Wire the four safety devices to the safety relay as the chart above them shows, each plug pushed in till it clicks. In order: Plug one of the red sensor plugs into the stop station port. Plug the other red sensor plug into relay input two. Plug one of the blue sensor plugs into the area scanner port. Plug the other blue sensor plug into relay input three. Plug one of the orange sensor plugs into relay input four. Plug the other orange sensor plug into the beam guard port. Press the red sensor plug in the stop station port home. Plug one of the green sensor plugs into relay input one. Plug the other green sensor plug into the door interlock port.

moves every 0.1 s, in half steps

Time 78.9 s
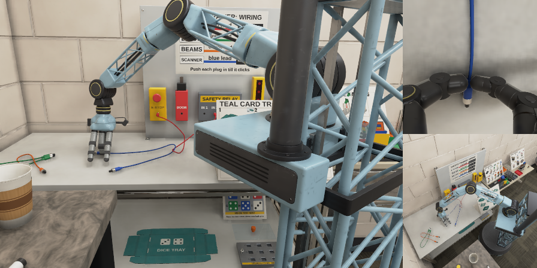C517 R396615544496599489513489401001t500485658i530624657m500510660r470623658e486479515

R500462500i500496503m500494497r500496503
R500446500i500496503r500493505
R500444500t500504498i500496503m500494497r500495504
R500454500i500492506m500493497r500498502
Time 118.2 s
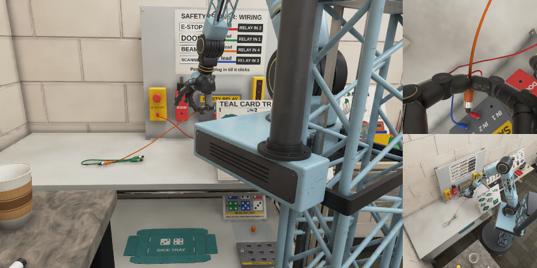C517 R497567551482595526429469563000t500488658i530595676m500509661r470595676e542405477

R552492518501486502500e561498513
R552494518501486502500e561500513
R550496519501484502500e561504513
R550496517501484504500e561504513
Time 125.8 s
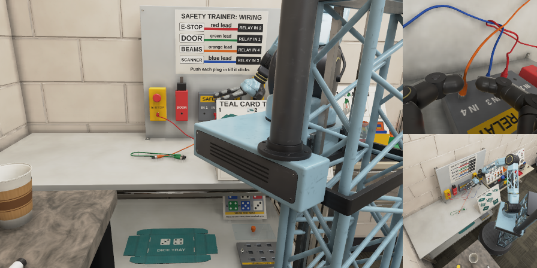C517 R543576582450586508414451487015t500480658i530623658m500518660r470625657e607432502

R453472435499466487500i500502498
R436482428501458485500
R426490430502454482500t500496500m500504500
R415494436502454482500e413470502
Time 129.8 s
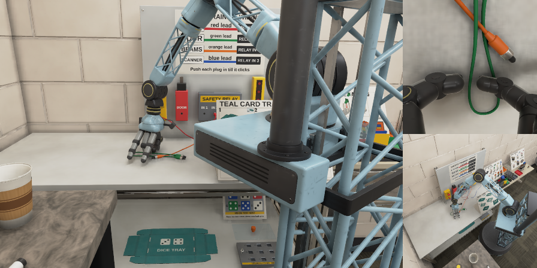C517 R447616547492599493467490406014t500481657i530622660m500518660r470625656e514454519

Rm500495500
Rt500502500m500495500
Rt500502500m500495500
Rt500503500m500495500
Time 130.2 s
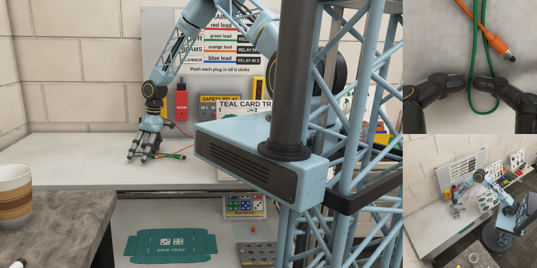C517 R447616547492599493467490406006t500483657i530622660m500513660r470625656e514454519

Rt500503500m500495500
Rt500503501m500495500
Rt500504501
Rm500495500
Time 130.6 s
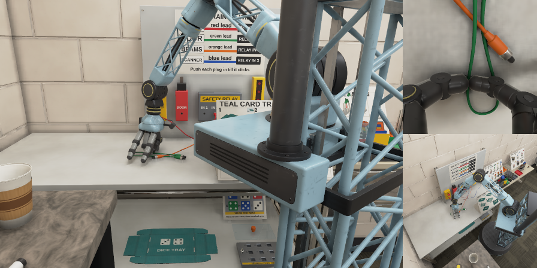C517 R447616547492599492467490406000t500487657i530622660m500508660r470625656e514454519

R497498499t500504500m500495500
R487482501500498500500t500504500
R473468502500496500500t500502499m500497498r500499501
R460468503500486500500t500503498i500499500m500495497r500494505
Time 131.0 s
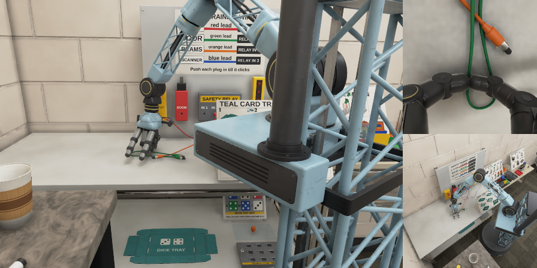C517 R444612547492599492468490406000t500488659i530622660m500508662r470625657e514452518

R453482501499476498500i500498502m500494496r500493506
R449492501499470498500t500503498i500497502r500493506
R448496499500466500500i500499501r500492506
R448498499501464502500r500493505
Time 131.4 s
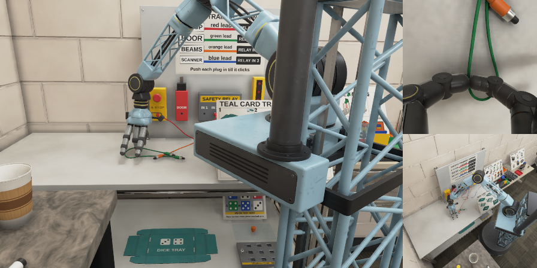C517 R434609548494599491486490401000t500488659i530617664m500508662r470618662e510457519

R446498499500466500500i500501499
R444498498500466500500r500496502
R443498496500466500500r500498502
R438500496500468500500i500498501
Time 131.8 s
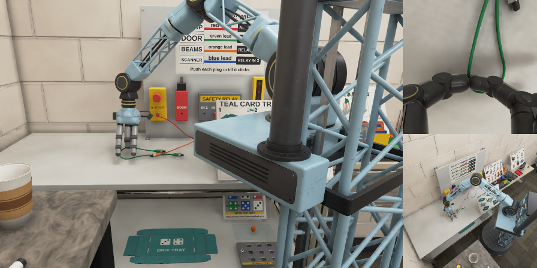C517 R423609547497599489513490401000t500488659i530616664m500508662r470611667e505464520

R433500494501470502500i500497502
R431502493501474502500i500496502
R429502493500478500500i500496503r500501499
R427504490500484500500
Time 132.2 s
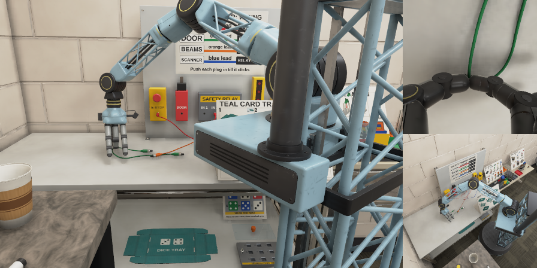C517 R406609546499599488536489407000t500488659i530612667m500508662r470611668e496474519

R428506487503486501500
R429506489503488501500r500499500
R430506491501490502500r500498501
R434510489501490502500
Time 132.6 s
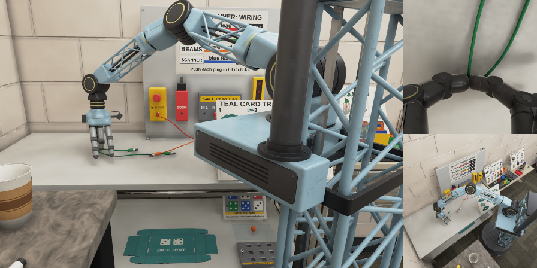C517 R393610544500599489543490411000t500488659i530611668m500508662r470611667e485484515

R440510489501492502500
R451512491
R464514495502498499500i500500499m500495497
R480510499t500500498i500504497m500499497r500504498
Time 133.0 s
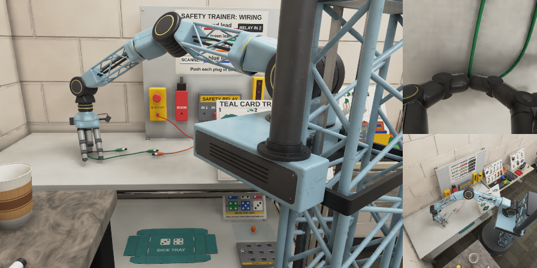C517 R381613542500599488548490413000t500488659i530610668m500508662r470610668e476493511

Rt500493499i500510492m500508498r500510493
Rt500489499i500513490m500513498r500513490
Ri500511491m500513500
Rt500493500
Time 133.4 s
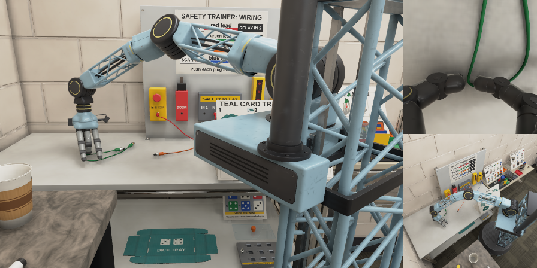C517 R379614542501599489548490413015t500480658i530622659m500518660r470622659e476494510

hold
Rr500501499
Rr500501499
hold
